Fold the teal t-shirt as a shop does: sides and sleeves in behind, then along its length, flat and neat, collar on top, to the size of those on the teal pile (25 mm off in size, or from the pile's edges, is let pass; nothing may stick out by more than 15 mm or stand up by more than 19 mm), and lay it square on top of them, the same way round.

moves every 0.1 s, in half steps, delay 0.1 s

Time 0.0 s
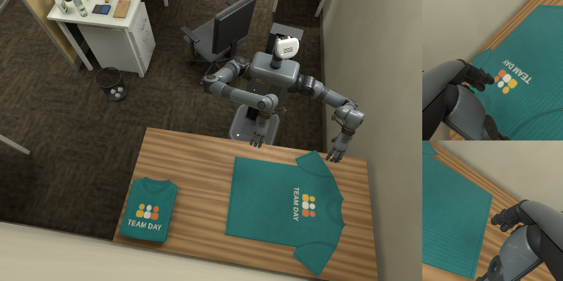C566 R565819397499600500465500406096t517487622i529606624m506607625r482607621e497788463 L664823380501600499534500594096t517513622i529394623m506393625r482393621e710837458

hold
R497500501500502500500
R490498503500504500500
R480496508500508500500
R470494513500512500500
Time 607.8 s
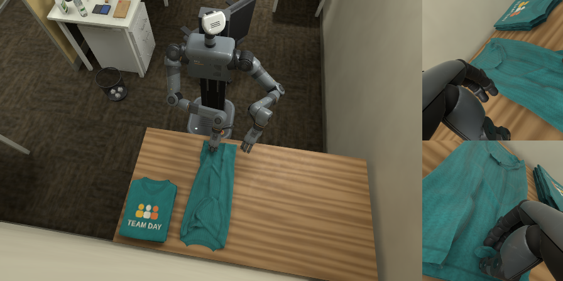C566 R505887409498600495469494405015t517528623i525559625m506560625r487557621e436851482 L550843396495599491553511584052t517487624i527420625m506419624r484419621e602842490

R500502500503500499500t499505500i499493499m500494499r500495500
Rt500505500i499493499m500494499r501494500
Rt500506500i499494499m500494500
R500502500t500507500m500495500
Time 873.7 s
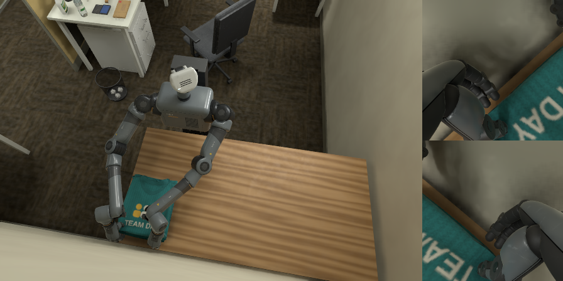C566 R374870276509598520498520402035t517520624i526572625m506570625r485571621e366819380 L423869268498598522531480593035t517479623i526427625m506429624r485430621e485813353

R500496500493500502500 L500496500493500502500t500499500
R500496500494500500500t500501500 L500496500495500502500
R500496500494500500500 L501498498495500502500
R501496498494500500500 L499496497495498502500
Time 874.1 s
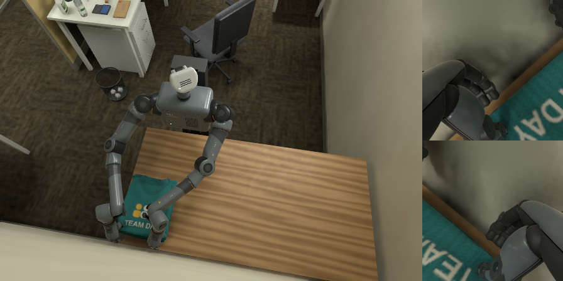C566 R373869275509599515497515401036t517521624i526573625m506573624r485573621e364820382 L423868267497599517531485594036t517479623i526427624m506427624r485427621e489817353

R501494498494500500500 L500494500495498502500
R500492500494500500500 L500494500493500502500
R500492500494502500500 L500494500493500502500
R498490499494502500500 L500490500495500502500
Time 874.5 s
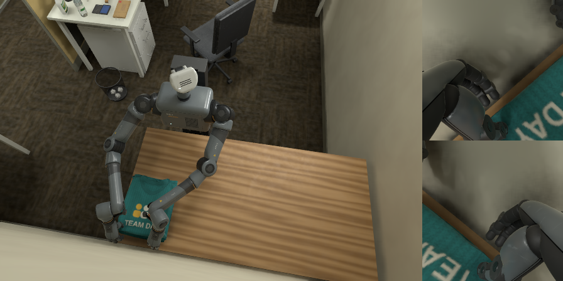C566 R373868275508599510497510401036t517521624i526573625m506573624r485573621e363821384 L422867267495599512530490595036t517479623i526427624m506427624r485427621e491819353

R498488499 L500490500497500501500
R500488500 L502488501
R503486503 L501484503
R502482507 L502484505
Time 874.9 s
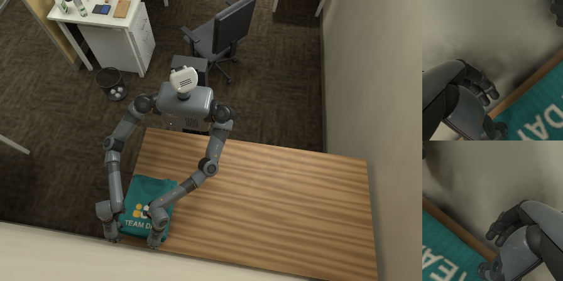C566 R373865275509599507496507400036t517521624i526573625m506573624r485573621e362822385 L422865267494599510530493595036t517479623i526427624m506427624r485427621e493820353

R502480511502500501500 L505482510
R504480514 L506480513503500499500
R504482514503500499500 L504482512504500499500
R502484513504498499500 L503484510
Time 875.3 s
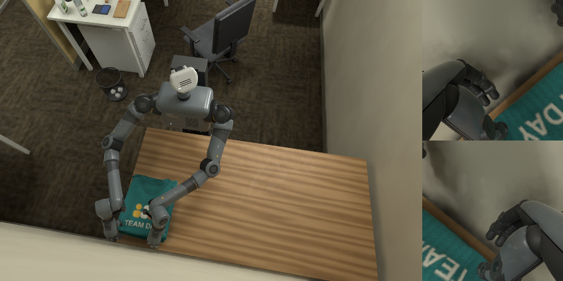C566 R374861277508599508496508400036t517521624i526573625m506573624r485573621e360821386 L423861269495599510530492595036t517479623i526427624m506427624r485427621e496821352

R501490509 L502490507503500499500
R501492504 L503494503
L501496503
hold
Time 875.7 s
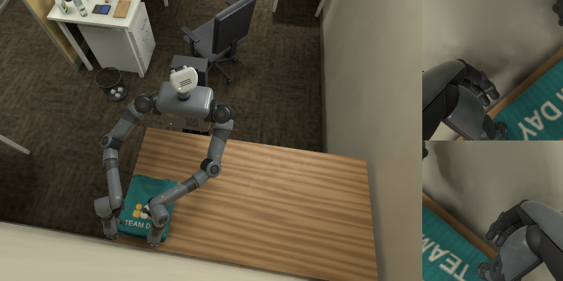C566 R374859279508599510497510401036t517521624i526573625m506573624r485573621e358820387 L424859270495599512530490595036t517479623i526427624m506427624r485427621e497821352

hold
L500500500
hold
R502492501e498488499 L500492500e501488498
R502478501e498476499 L500478500e501476498
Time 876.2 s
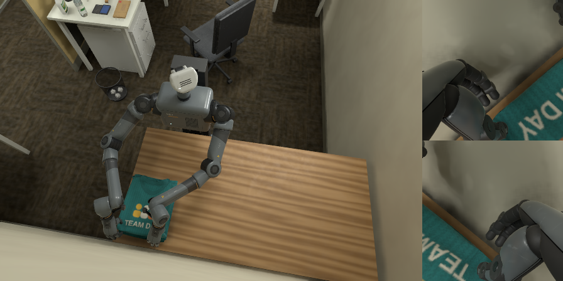C566 R374859279508599510497510401036t517521624i526573625m506573624r485573621e358820387 L424858270495599512530490595036t517479623i526427624m506427624r485427621e497821352

R500464500e500464500 L500464500e501462498
R499454502e501456498 L499454502e501456498
R500444500e499450497 L501444503e501452498
R500446500e499452497 L501448503e501454498
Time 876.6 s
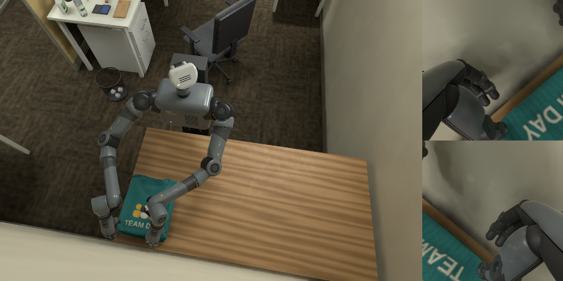C566 R374850279508599510497510401036t517521624i526573625m506573624r485573621e358813387 L424850270495599512530490595036t517479623i526427624m506427624r485427621e497813351

R500452500e501454498 L500452500e498454499
R500456500e500456500 L501454498e498454499
R500458500e500458500 L500458500e498456499
R500456500e500456500 L500456500e500456500
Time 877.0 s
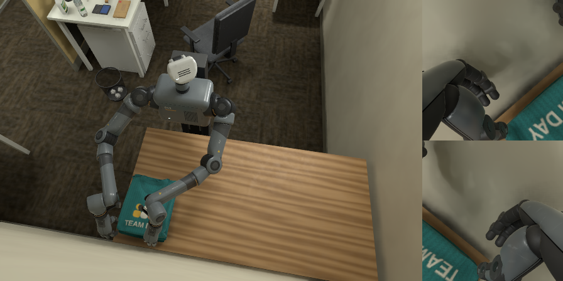C566 R374839279508599510497510401036t517521624i526573625m506573624r485573621e358803387 L424839270495599512530490595036t517479623i526427624m506427624r485427621e497803351

R502456501e500456500 L500456500e500456500
R502458501e500456500 L500456500e500456500
R500462500e500458500 L500462500e500458500
R499472502e502464501 L499474502e499464502
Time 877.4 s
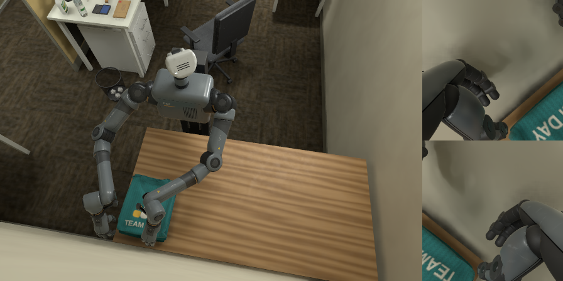C566 R374830279508599510497510401036t517521624i526573625m506573624r485573621e358793387 L424830270495599512530490595036t517479623i526427624m506427624r485427621e497794351

L500488500
R500498500
hold
L500498500
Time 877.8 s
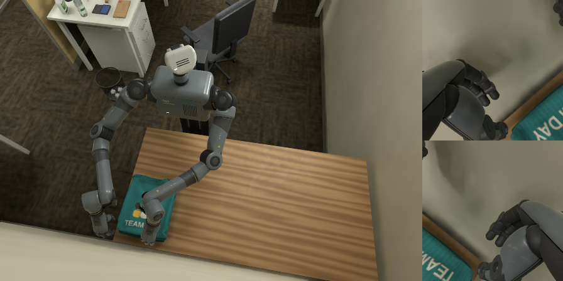C566 R374828279508599510497510401036t517521624i526573625m506573624r485573621e358789387 L424828270495599512530490595036t517479623i526427624m506427624r485427621e497789352

hold
hold
R500498506 L502498505
R500498513 L504498512500502500500
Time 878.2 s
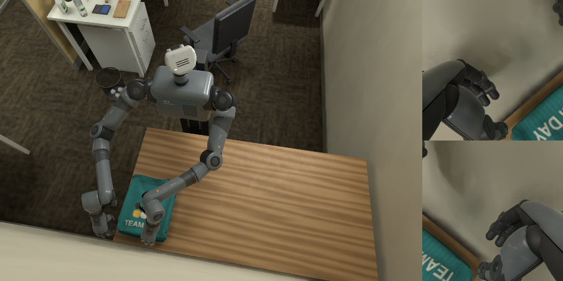C566 R374828279508599510497510401036t517521624i526573625m506573624r485573621e358789387 L424827270495599512530490595036t517479623i526427624m506427624r485427621e497789352

R502498524 L508496524
R504496537499498502500 L515496535498502499500e540520499
R502494554499496504500 L519494549499504497500
R503494565499496502500 L523494561499504497500
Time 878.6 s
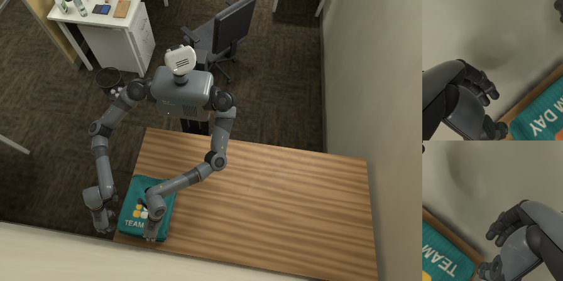C566 R374827285507599509498509400036t517521624i526573625m506573624r485573621e355790391 L426827276496599511532491594036t517479623i526427624m506427624r485427621e503792352

R501494570499496502500 L525494566499504497500
R500494572499496502500 L525494568499504497500
R502494573499494502500 L525494568499506497500
R504494573499496502500 L527494569
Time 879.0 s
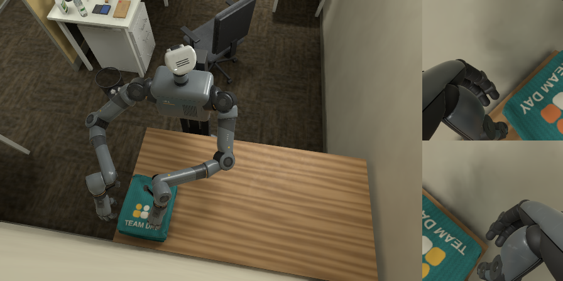C566 R374826300505600508500508400036t517521624i526573625m506573624r485573621e347792404 L431826291498600509535492593036t517479623i526427624m506427624r485427621e513800355

R504494573499496504500 L527494569499504497500
R502494573499496504500e473484565 L527494569499506497500
R500494572501494503500e474476563 L525494568499506497500e543514517
R502494573501494503500 L525494568499504497500e547504512
